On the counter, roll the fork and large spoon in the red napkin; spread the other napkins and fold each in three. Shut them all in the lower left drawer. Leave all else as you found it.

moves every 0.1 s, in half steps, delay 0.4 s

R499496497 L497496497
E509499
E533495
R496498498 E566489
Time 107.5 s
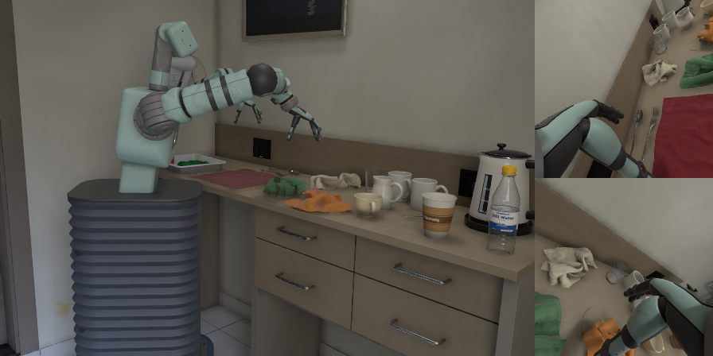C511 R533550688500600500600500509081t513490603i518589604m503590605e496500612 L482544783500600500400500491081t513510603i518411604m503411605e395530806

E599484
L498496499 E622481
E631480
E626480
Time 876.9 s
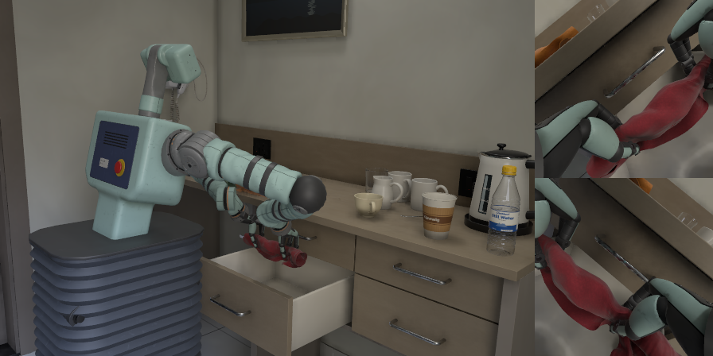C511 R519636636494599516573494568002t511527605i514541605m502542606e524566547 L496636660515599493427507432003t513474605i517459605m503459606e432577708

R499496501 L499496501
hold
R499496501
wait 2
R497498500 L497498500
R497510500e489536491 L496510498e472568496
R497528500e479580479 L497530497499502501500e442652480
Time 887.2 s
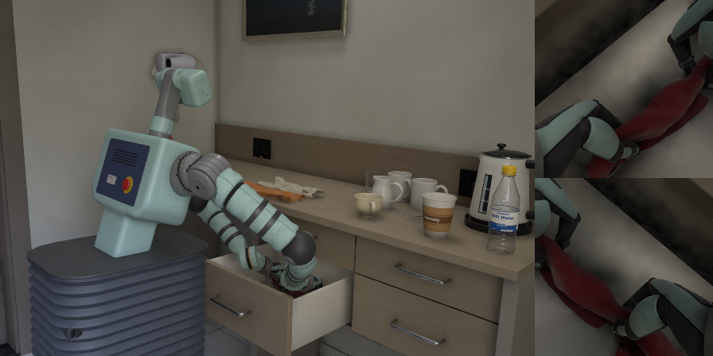C511 R545684659514593534569466564002t511527605i514541605m502542606e522608569 L522684684535593511431534436003t513474605i517459605m503459606e438607693

hold
hold
hold
Rt504519494m502493497
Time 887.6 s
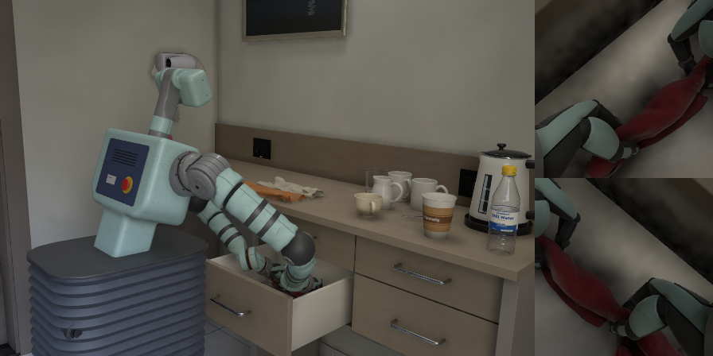C511 R545684659514593534569466564002t511527605i514541605m502542606e522608569 L522684683536593511431534436003t513474605i517459605m503459606e438607693

Rt503510497i502497499m501502500 Lt501489496i501501499m500497499
Rt502492500i502515502m501519501 L499498501t500507500i502480503m500482501
R499498501t502480499i502529501m499532500 L499496501t500520499i501469501m500473500
R499494501t501476499i502532499m501526499 Lt500523499i500469499m501471499
R497494500499500501500t501474498i502523498m501514498 L497494500t499524499m501482499
R497496500t501478498m502507498 L497496500499500501500t499522498m500491499
Rt500480498i500503500 Lt499520498i500497499
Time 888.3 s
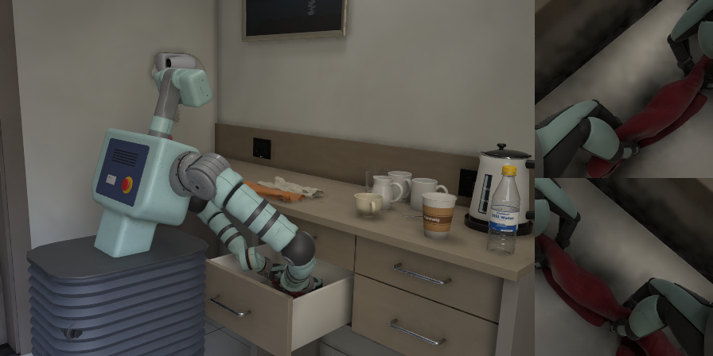C511 R545685659514593534569466564004t512528605i516543606m502546606e522608569 L522685683535593511431534436006t513474605i517456606m503454606e438607693

R499500499t502484498m500503500 L499500499t499517498
R499500499499500501500 L499500499t500515498
R497500500t501489499i500499500 L497500500499500501500t499513498m500497500
R499498501t499500501i500497500m500501500 L497498500
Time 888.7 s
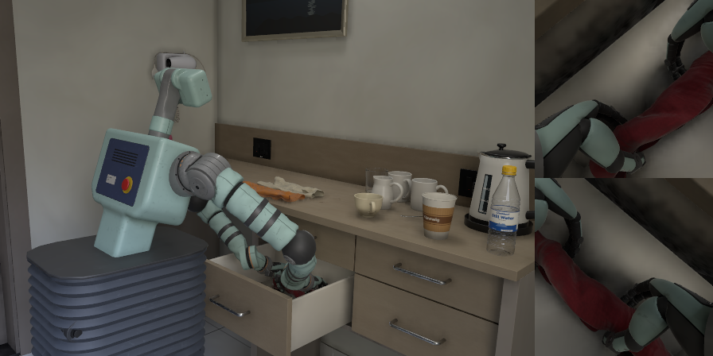C511 R545683659514593533569467564054t513507603i518574605m503572605e522607569 L522683684535593511431533436052t513492604i517426605m504428605e438607694

R499498501500500500500t498510502i500494500m500498500 Lt499501501i500503500m500499500
Rt499517501i500491500m500496500 L499498501t500491502i500506500m500501500
R499496501500500500500t499517501 L499496501500500500500t500485502i500508500m500503500
Rt499498500i500505500m500503500e507494507 Lt500485501
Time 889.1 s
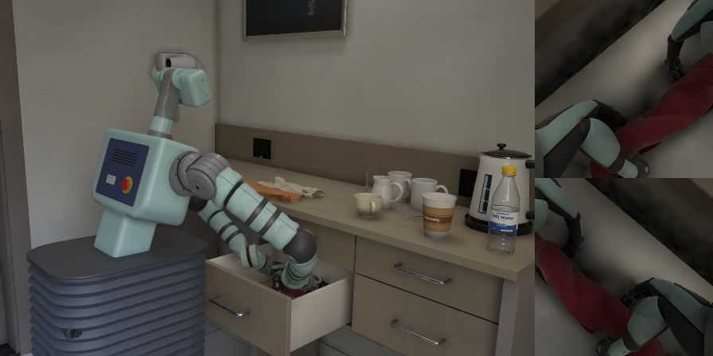C511 R545683659513594533569468564061t515500603i518574605m503573605e523607569 L522683684534593510431532436059t513499603i517426605m503428605e438606694

R499492501500500500500 L499494501500500500500i500502500m500501500
Ri500507500 Lt500505499i500493500m500497500
L497494500m500496500
Rm500503500 Lt500508500m500496500
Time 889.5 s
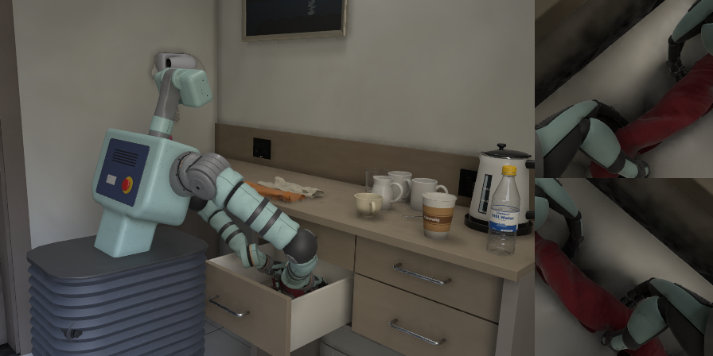C511 R545683659513594532570469564043t514513605i518566605m503569605e523606569 L522683684533594509430531435053t513495605i517431605m503428605e439606695

Rm500503500 Lm500496500
Rm500504500 Lm500496500
Lm500496500
Lm500496500
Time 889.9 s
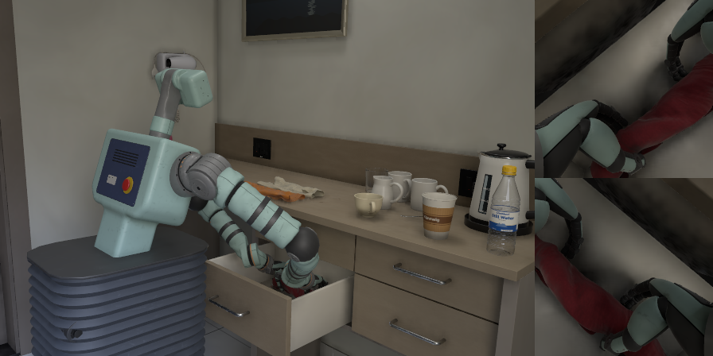C511 R545683659512594532570469564055t513505605i518573605m504572605e524605570 L523682684533594509430531435052t513493604i517427605m503429605e439606695

hold
R497494500499500501500m500503500 Lm500496500
R497490500 L497492500499500501500
R497488497 L496486498
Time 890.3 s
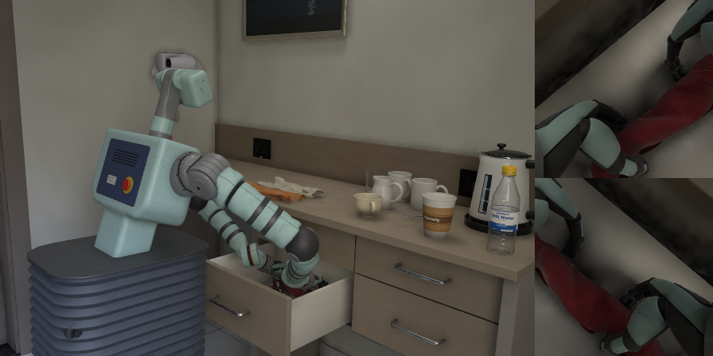C511 R545683659512594532570469564056t513505605i518573605m504573605e524605570 L523683684533594509430531435056t513496605i517426605m503427605e439606695

R495482497499500501500 L495480497499502501500e504486510
R492476497 L493476495499502501500e504484513
R493474495499500501500m500499500 L493474495497500503500m500500501e502486514
R495476494497500503500m500498500 L492476494m500502500e502490514
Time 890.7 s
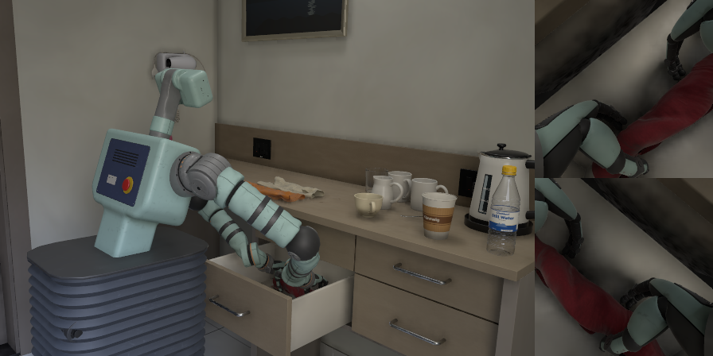C511 R545682659512594532570470565056t513505605i518573605m504574605e524605570 L522682684533594509430531435057t513496605i517426605m503426605e439606696

R492478494 L491476492499500501500m500503500
R488478492497500503500 L489478491497500503500
R485480489 L486480491
R487482488499500501500 L485482489499500501500
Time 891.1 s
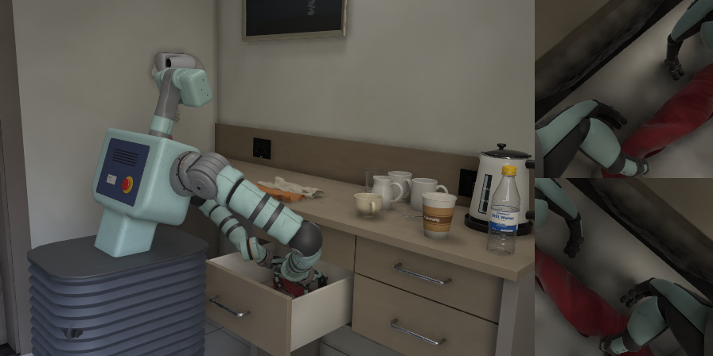C511 R544677658511595530570471565057t513505605i518573605m504576605e526601568 L521677683531595507429528435058t513496605i517426605m503423605e439603699

R487482488497500503500 L485482486497500503500
R485482489 L487484488
R488486492 L488486492499500501500
R492490494499500501500 L489490494
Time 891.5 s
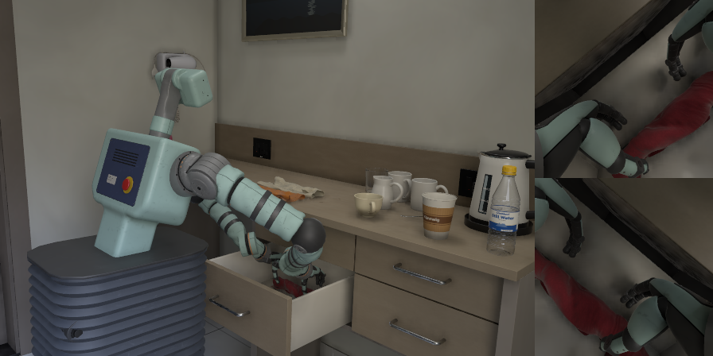C511 R541674656509595529571474565056t513505605i518573605m504574605e527598566 L519673681530595506429527435057t513496605i517426605m503426605e438601703

R495492497
hold
L499496499
hold
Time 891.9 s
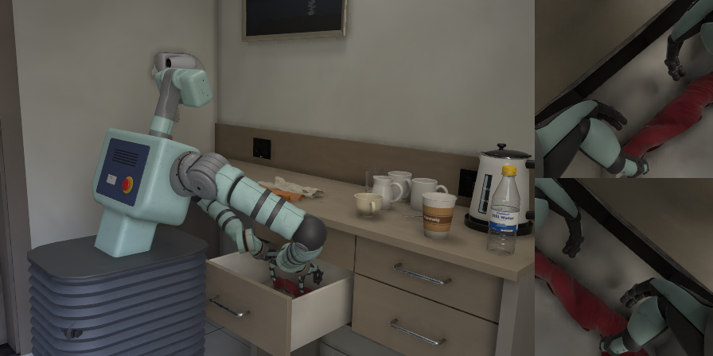C511 R539671654507596527571476566056t513505605i518573605m504574605e528595563 L516671678528596505429524434057t513496605i517426605m503426605e437601705

Lt500498500i500504500m500503500
L497496503501500501500t500496500i500506500m500505500
L494496505503498503500t500496500i500506500m500505500
L491496508507498505500t500496500i500506500m500505500
L488498511509498508500t500496500i500505500m500505500e504494499
L485496513509496508500t500496500i500505500m500505500e504494499
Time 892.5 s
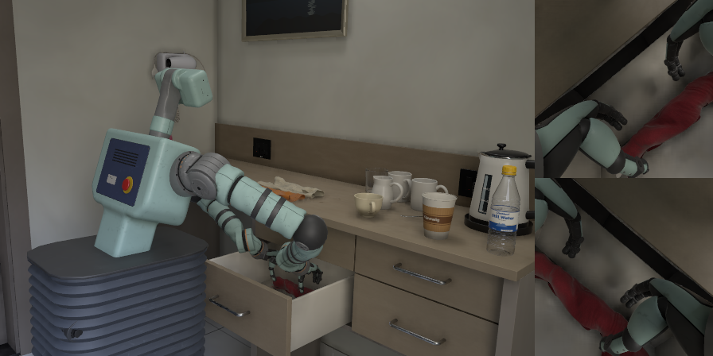C511 R539670654507596527571476566056t513505605i518573605m504574605e528595563 L516670678528596505429524434055t513495605i517428605m503427605e437601705

L484496515511496509500t500496500i500505500m500505500e501498499
L484496515512496511500t500496500i500504500m500505500e501500499
L485498516511496509500t500496500i500504500m500505500e503500497
L485498516511496509500t500496500i500504500m500505500
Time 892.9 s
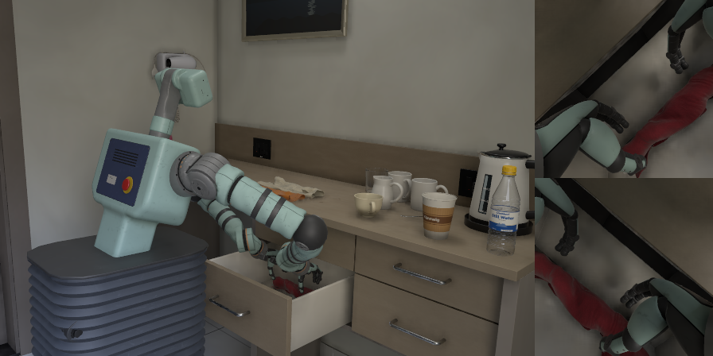C511 R539670654507596527571476566056t513505605i518573605m504574605e528595563 L514670680524597510429525434043t513490605i517435605m503433605e437600705

R499496499 L485496516512496511500t500495500i500504500m500505500
L484496515512496511500t500495500i500504500m500505500
L485498516512496508500t500495500i500504500m500505500
L486500518511496506500t500495500i500504500m500505500
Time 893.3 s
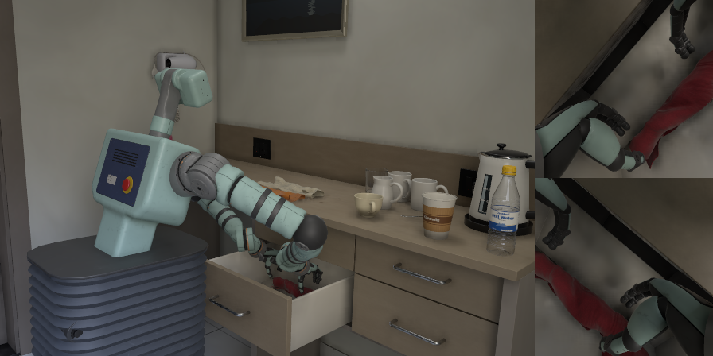C511 R539670654507596527571476566056t513505605i518573605m504574605e528595563 L511671685515597520429525434032t513485605i517441605m503440605e437600705

L488504516509496508500t499495500i500504500m500505500
L491508516508496509500t499495500i500504500m500505500
L493510519508498506500t500495500i500504500m500505500
L493512519507498505500t500495500i500504500m500505500
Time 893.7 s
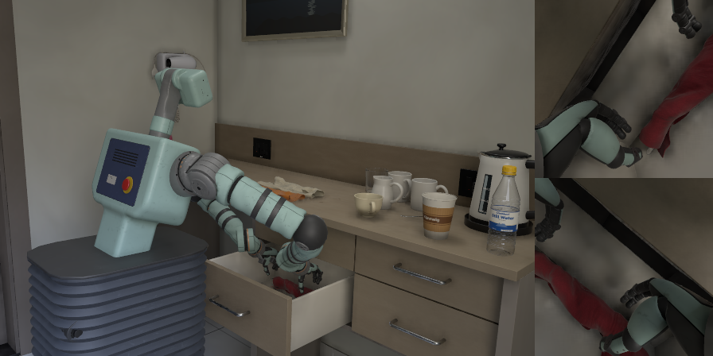C511 R539670653507596527571476566056t513505605i518573605m504574605e528595563 L508671688509596528429526435023t513481605i517445605m503445605e437600705

L492512521507498507500t500495500i500504500m500505500
L493510519507498507500t500494500i500504500m500505500
L493508517507498505500t500494500i500504500m500505500
L494506511t500494500i500505500
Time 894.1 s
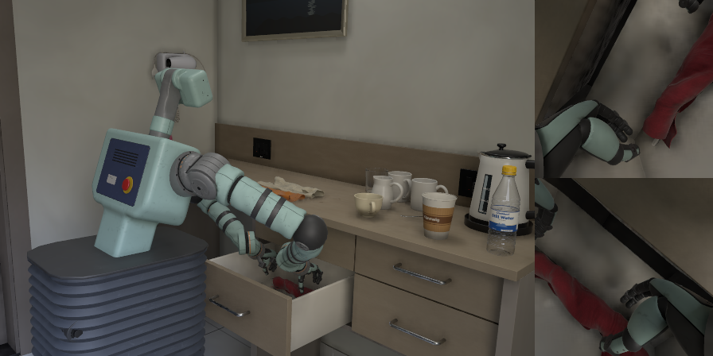C511 R539670653507596527571476566056t513505605i518573605m504574605e528595563 L506674693502594535429526435011t513474605i517450605m503452605e437602704

L497504505501498501500t500494500i500505500
Lt500498499i500501500
Lt500493498i500504499m500502499
Lt501489496i500507497m500503498
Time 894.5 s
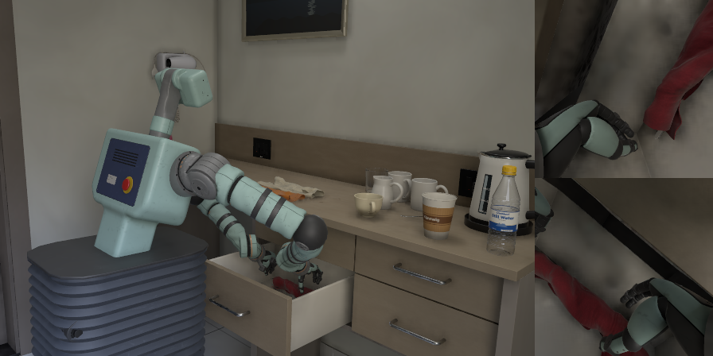C511 R539670653507596527571476566056t513505605i518573605m504574605e528595563 L505676697498592539429526435000t513468605i517454605m503457606e437603703

Lm500503498
Lt500496499i500503499m500501500
L497500503
L497506503i499502499m500501500e505498493
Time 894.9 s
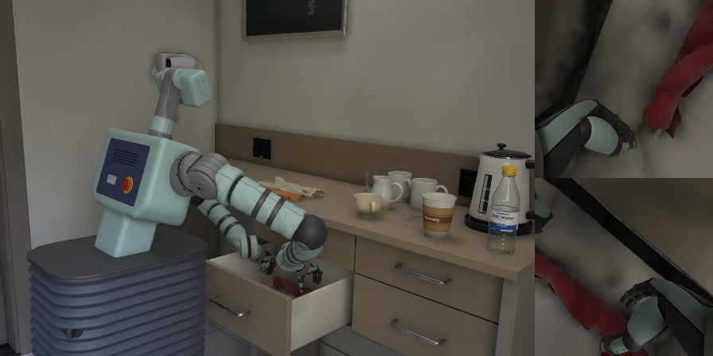C511 R539670653507596527571476566056t513505605i518573605m504574605e528595563 L505677697497592539429526434000t513465604i518456605m503459605e437603702

L499510501t501497499
L499512501
L499514501
L499514501
L497514503
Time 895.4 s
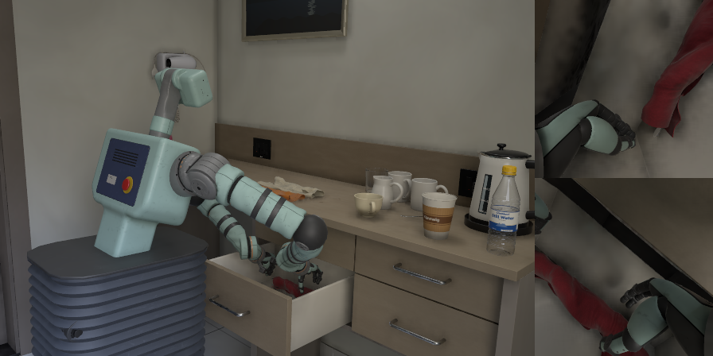C511 R539670653507596527571476566056t513505605i518573605m504574605e528595563 L505678697497592539429526434000t512464604i518457605m503459605e437603702

L497512503
L499510501
L499508501
L500502500
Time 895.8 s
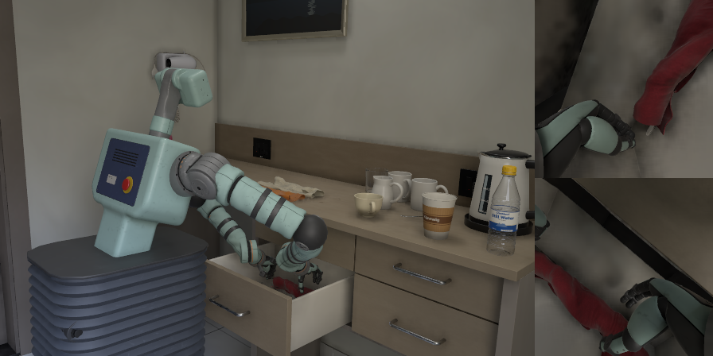C511 R539670653507596527571476566056t513505605i518573605m504574605e528595563 L505682698497592539429526434000t513464604i518456605m503459605e437605699

L500498497
L502496496
L505496493
L506496492
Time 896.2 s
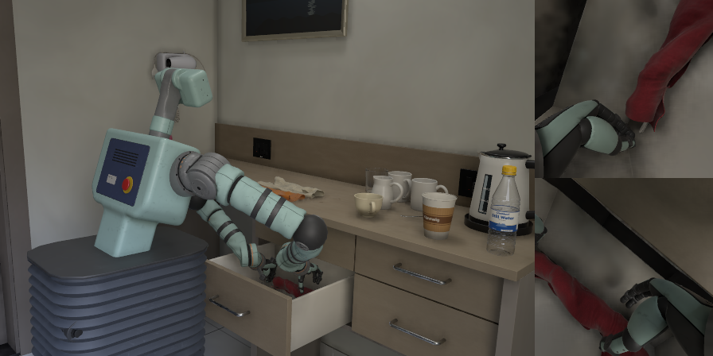C511 R539670653507596527571476566056t513505605i518573605m504574605e528595563 L505685698497592539429526434000t513464604i518456605m503459605e437606697

L506496492
L505496493
L505496493
L506496492t501495498i500504499
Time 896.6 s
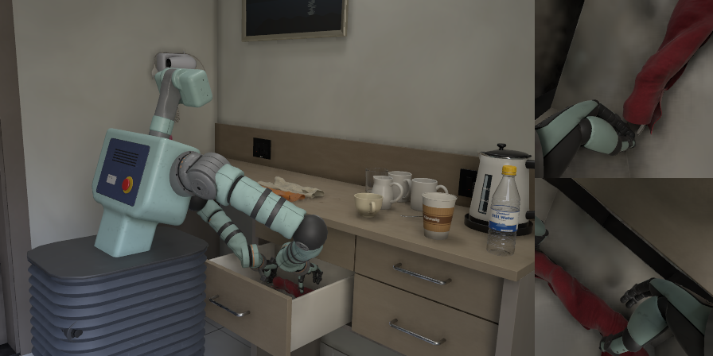C511 R539670653507596527571476566056t513505605i518573605m504574605e528595563 L506685697497592539429526434000t513464604i518456605m503459605e438606695

L506496492t501494498m501503499
L505496493t501493497i500505498m501504498
L505496493t501496499i499503499m500503499
L503498495t500497499
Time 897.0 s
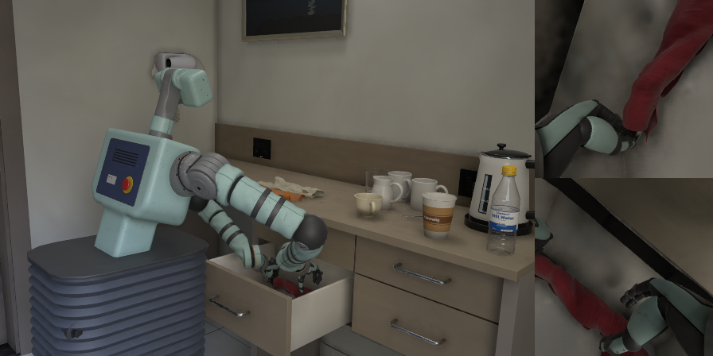C511 R539670653507596527571476566056t513505605i518573605m504574605e528595563 L508685695497592539429526434000t512464604i518456605m503459605e439607692

L502498496
hold
Lt501496499
L497496500
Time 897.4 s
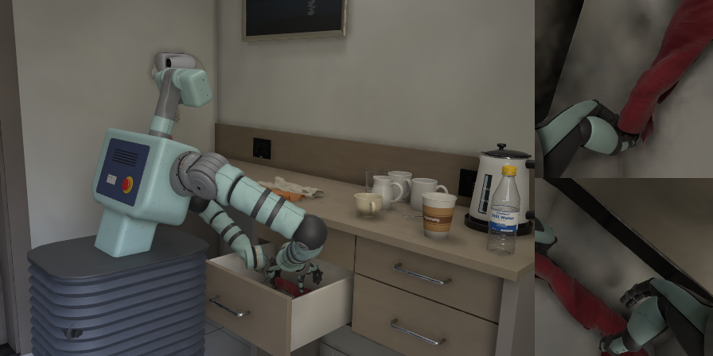C511 R539670653507596527571476566056t513505605i518573605m504574605e528595563 L510685694497592539429526434000t513464604i518456605m503460605e440607689

hold
Lt501495498i500504498
L494494503
L490492507
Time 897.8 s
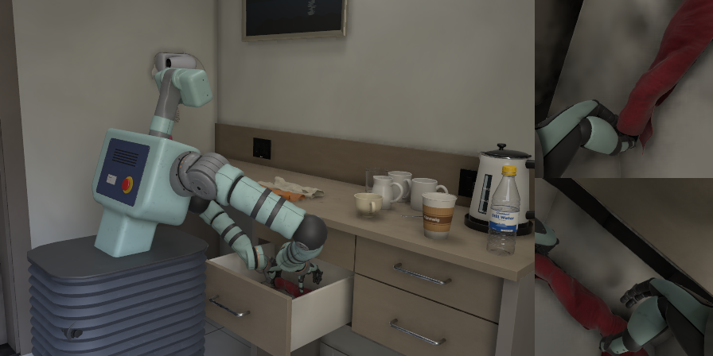C511 R539670653507596527571476566056t513505605i518573605m504574605e528595563 L510685693497592539429526434000t512464604i517456606m503460605e440607689

L485488511i500504499
L484482512t501494498i500505499m501503499
L485476508t501493498i500505498
L489470502t501492498i499506498
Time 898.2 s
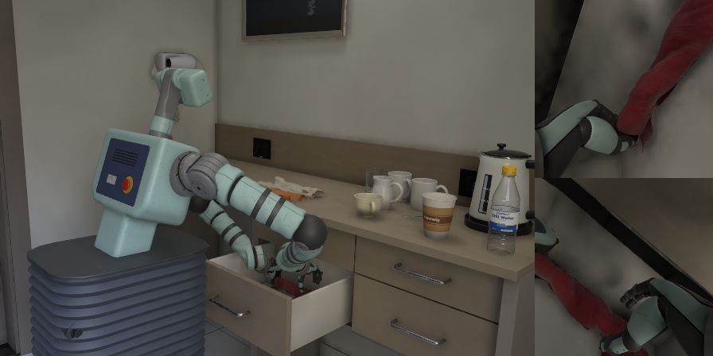C511 R539670653507596527571476566056t513505605i518573605m504574605e528595563 L510685694497592539429526434000t512464604i517457605m503460605e440607690

L490468498t501491497i499506497m500503498
L493468495t501492497i499505498m500500498
L495472491499502499500t501496499i500503499m500499499
L496474487493502495500t501497499
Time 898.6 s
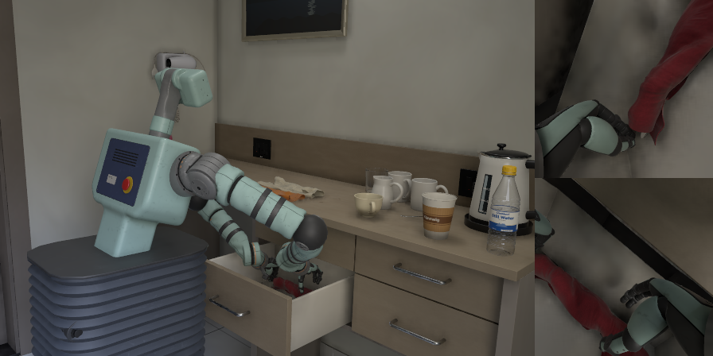C511 R539670653507596527571476566056t513505605i518573605m504574605e528595563 L507681696497592539429526434000t513464604i518457605m504461605e438605698

L498476480492502494500t500498499i500503499
L500478476491502492500
L501480475488504492500
L501480477489504494500e502488511
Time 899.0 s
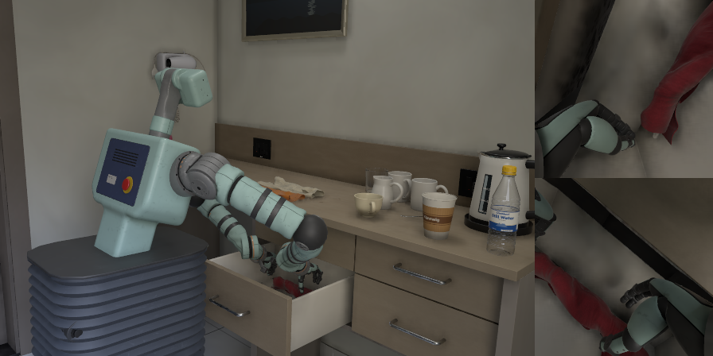C511 R539670653507596527571476566056t513505605i518573605m504574605e528595563 L506676695498592538429526435000t512463604i518456606m503459605e437604701

L500480479489502494500
L500482479489502494500
L500486482492502494500
L499490490496502496500
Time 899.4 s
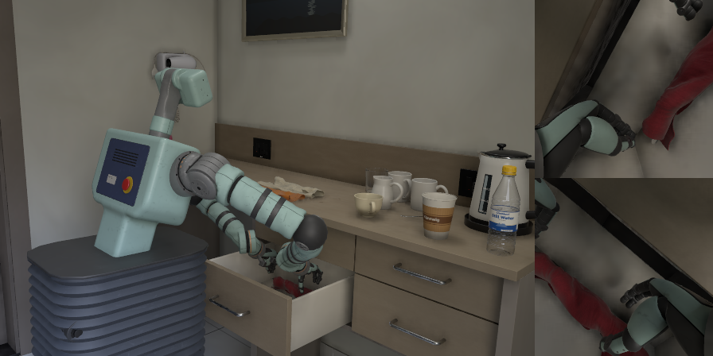C511 R539670653507596527571476566056t513505605i518573605m504574605e528595563 L507671689504595530429524434000t512464604i518457606m504459605e436602705

L499494496
hold
L497496500
hold
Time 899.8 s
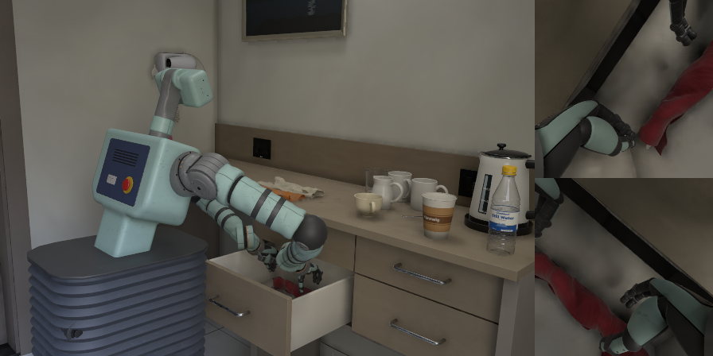C511 R539670653507596527571476566056t513505605i518573605m504574605e528595563 L507668685509597524429523434000t512464604i518457606m504459605e436601706

Rt500502500i500498500m500497500 Li500502499
R496494498500498500500t500504500i500495500m500495500 L496494498497502500500t500504500i500495501m500494501
R492490494m500495500 L495492494t500517501i500483502m500485502
R488484489497494500500t500504500 L491486487497504500500t500524501i500476501m500476502
R483478483496492501500t500504500i500498500 L486480481494508500500t500523500i499482499m500478499
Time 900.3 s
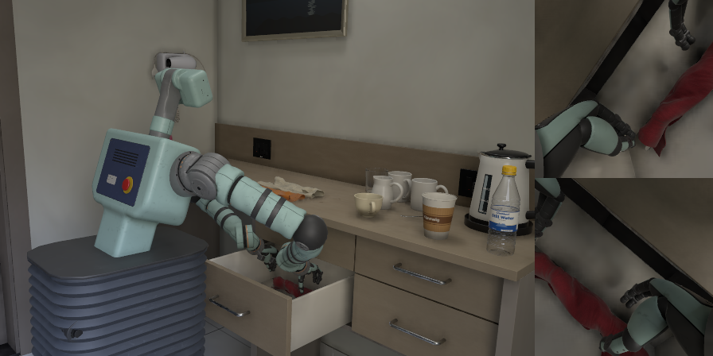C511 R539670653507596527571476566056t513505605i518573605m504574605e528595563 L507668684509597523428523434000t512464604i518457605m504459605e436601706

R477472477493490501500t500501500i500499500 L482476476493512501500i500488498
R472466472491488502500t500503500i500497500m500498500 L479470470491516502500t500506499e497482521
R465460467491484502500t500499500i500501500m500499500 L478464463489518502500i500497500m500497500e497478524
R461454462489482502500t500499500i500501500 L474462459487520501500e494480524
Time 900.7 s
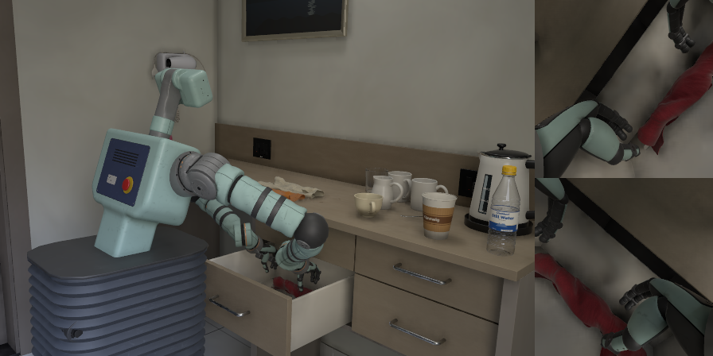C511 R537668652506596526569477568047t513509605i518569605m504569605e529593562 L506666682510597520426521436027t512480605i518439607m503442607e435601707

R461452462487482504500t500499500m500501500 L471460459486520502500e493480525
R462452464489480502500 L471456462486522502500e494476524
R468454470490476501500 L475456469491524502500
R473454479493472501500 L479458476496528504500
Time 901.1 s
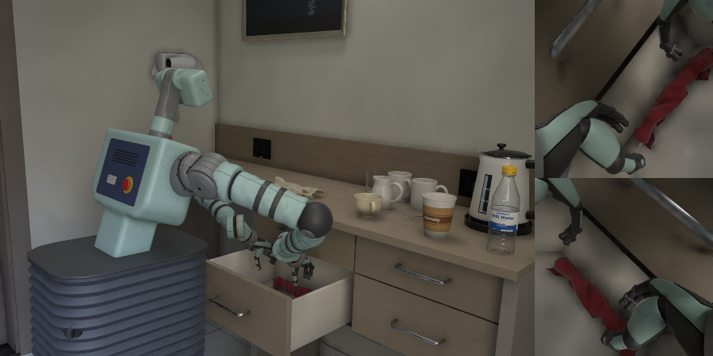C511 R530661645503598520562482576044t513511605i518567605m504568605e530585557 L502660674511599512419516444045t512489604i518431606m503432605e434598712

R478456485494470500500 L481458485498530504500
R482456492495470497500 L482458492500530506500
R483456493495470497500 L483458493500530506500
R482456492493470498500 L482456492501530504500e499450523
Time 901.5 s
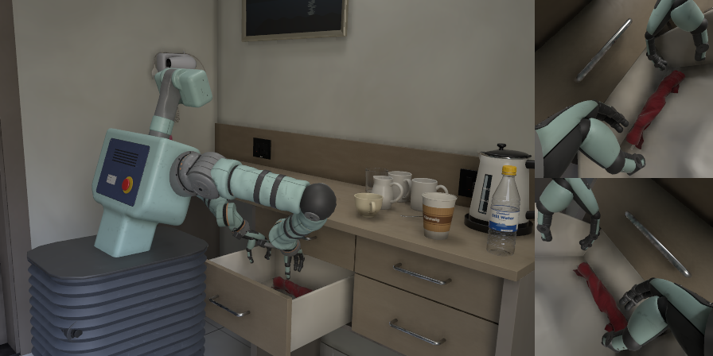C511 R522650637498599512546490588046t513510605i518568605m504569605e531569551 L496650666510599501408510461046t512490604i518431606m503431605e432591719

R484458491493470498500 L482456492501530504500
R485458492495470497500 L482458495501530507500
R482458492495470497500 L482458495501530507500
R482458492495470497500 L482458492501530504500
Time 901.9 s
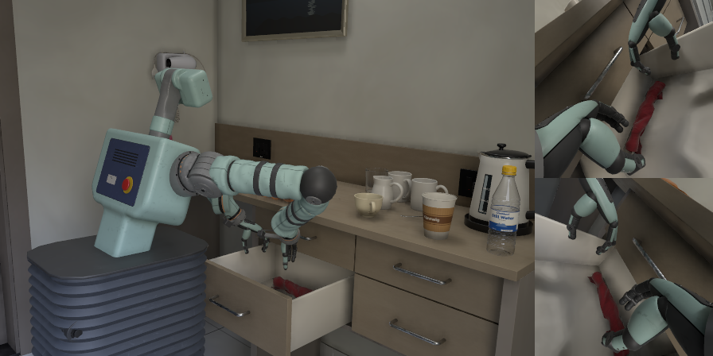C511 R519641635498600507524494597046t513510605i518568605m504569605e530558549 L492641664507600500402507484046t512490604i518431606m503431605e432581724

R482456495495470497500 L482456495501530504500
R480452499495468497500 L480452499500530506500
R476446506496468498500 L477446504498530504500
R474442513497470500500 L474440513499530501500
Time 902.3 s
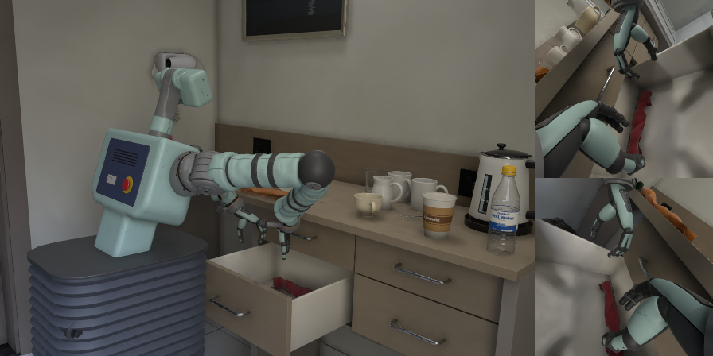C511 R516633633499600503504497600046t513510605i518568605m504569605e529551548 L489633662503600500400503504046t512490604i518431606m503431605e430574728

R471436518499470501500 L472436520500530500500
R469432522499468501500e505476517 L472432522500530500500
R469432522500468500500 L469432522500530500500e452432519
R469432522501470501500 L470432524501532501500e450436516
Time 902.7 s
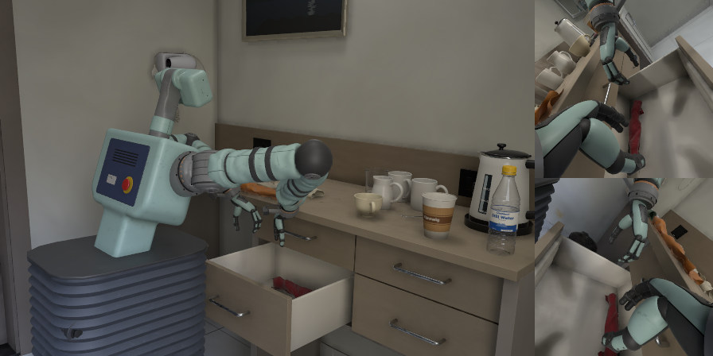C511 R511621634501600500478500598046t513510605i518568605m504569605e527544547 L484621663500600500405500530046t512490604i518431606m503431605e425560733

R468430524500470503500 L472432525501532501500
R472432525499470501500 L474434525499530501500
R480436534500474500500 L480436531499524501500
R486442542501480501500 L489440539499518501500
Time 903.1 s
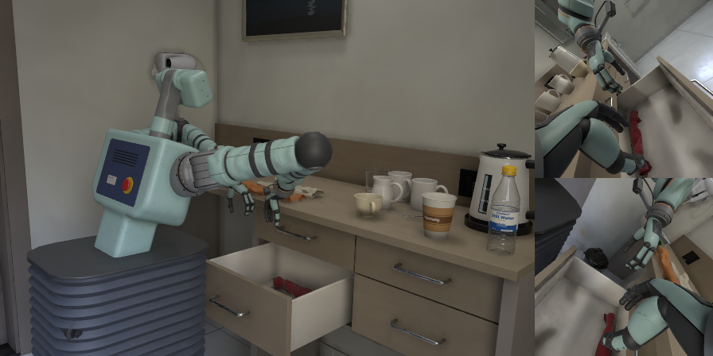C511 R505606639501600500455500589046t513510605i518568605m504569605e527539550 L477606668501600500415500552046t512490604i518431606m503431605e414546738

R494446548500486500500 L499444547501512501500
R503450554500490500500 L504450553501508501500
R509454559500492500500 L510456556500506500500
R514462560500492500500 L515464556500504500500
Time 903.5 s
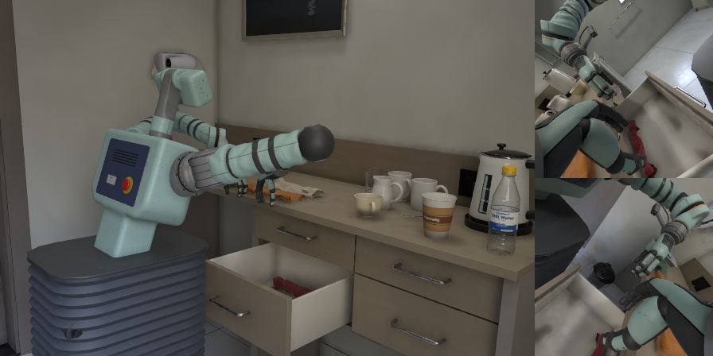C511 R501592646501600500438500579046t513510605i518568605m504569605e530536559 L474592675500600499426501567046t512490604i518431606m503431605e403539740

R522478561 L524478557
R531492558503498500500 L531490553500502500500
R535502557503498500500 L535502552
R538508555 L537508550
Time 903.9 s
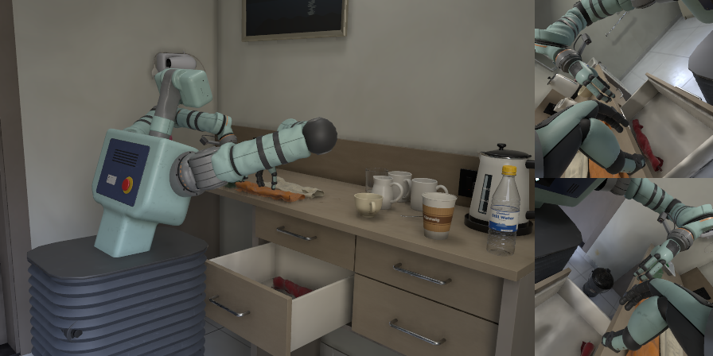C511 R502584657501600500433501574046t513510605i518568605m504569605e532533568 L476584686500600500429500570046t512490604i518431606m503431605e398538741

R534510547 L533510543
R530508540501500499500e500510545 L529508536e521510497
R525506531 L522506528
R518504524 L516502521
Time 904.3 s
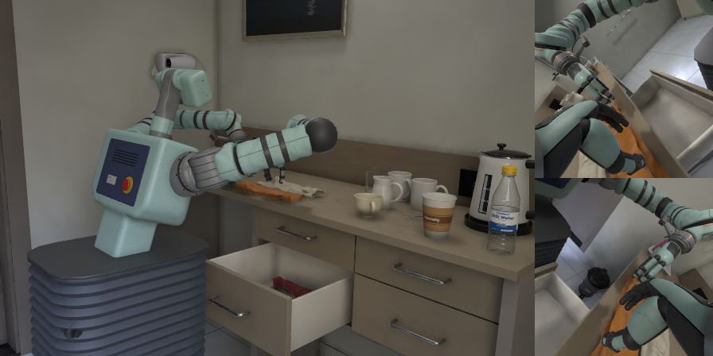C511 R509583671500600500431500573046t513510605i518568605m504569605e535534581 L483583698500600499430501571046t512490604i518431606m503431605e399541742

R511502515 L511502515
R505500509 L505500509
hold
L499496499
